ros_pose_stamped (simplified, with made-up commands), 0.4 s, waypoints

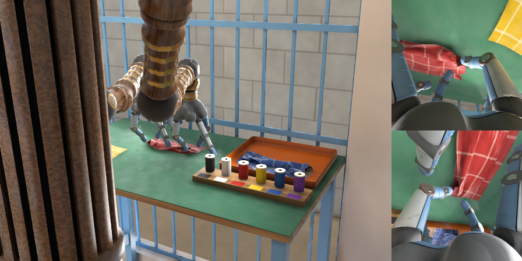R 671 93 20, 6 0 -100, 88 -48 5, 35, tips 0 -27 179, 140 0 163, 0 27 179, -146 0 157. L 670 279 21, 6 0 -100, -88 47 -6, 35, tips 0 27 179, 146 0 158, 0 -27 179, -146 0 158. Base. Camera -651 -724 618, 81 49 -33, 51 -86 -2
right_pose: {position: {x: 0.6707, y: 0.0930, z: 0.0199}, orientation: {x: 0.859, y: 0.512, z: 0.026, w: 0.014}}
right_gripper: {position: 0.0351}
right_thumb: {thumb_x: 0.0000, thumb_y: -0.0274, thumb_z: 0.1790}
right_index: {index_x: 0.1402, index_y: 0.0000, index_z: 0.1626}
right_middle: {middle_x: -0.0004, middle_y: 0.0273, middle_z: 0.1790}
right_ring: {ring_x: -0.1461, ring_y: 0.0000, ring_z: 0.1575}
left_pose: {position: {x: 0.6697, y: 0.2790, z: 0.0213}, orientation: {x: -0.513, y: 0.858, z: -0.016, w: 0.027}}
left_gripper: {position: 0.0350}
left_thumb: {thumb_x: 0.0000, thumb_y: 0.0272, thumb_z: 0.1787}
left_index: {index_x: 0.1459, index_y: -0.0001, index_z: 0.1575}
left_middle: {middle_x: 0.0000, middle_y: -0.0274, middle_z: 0.1791}
left_ring: {ring_x: -0.1456, ring_y: -0.0002, ring_z: 0.1576}
base: {forward: 0.0000, left: 0.0000, turn_left: 0.000}

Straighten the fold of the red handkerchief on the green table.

right_pose: {position: {x: 0.6746, y: 0.0935, z: 0.0325}, orientation: {x: 0.857, y: 0.515, z: 0.020, w: 0.013}}
right_gripper: {position: 0.0352}
right_thumb: {thumb_x: 0.0000, thumb_y: -0.0273, thumb_z: 0.1794}
right_index: {index_x: 0.1459, index_y: 0.0000, index_z: 0.1569}
right_middle: {middle_x: -0.0004, middle_y: 0.0272, middle_z: 0.1790}
right_ring: {ring_x: -0.1456, ring_y: 0.0000, ring_z: 0.1579}
left_pose: {position: {x: 0.6741, y: 0.2789, z: 0.0333}, orientation: {x: -0.517, y: 0.856, z: -0.011, w: 0.020}}
left_gripper: {position: 0.0348}
left_index: {index_x: 0.1461, index_y: -0.0001, index_z: 0.1571}
left_middle: {middle_x: 0.0002, middle_y: -0.0278, middle_z: 0.1792}
left_ring: {ring_x: -0.1451, ring_y: -0.0002, ring_z: 0.1581}
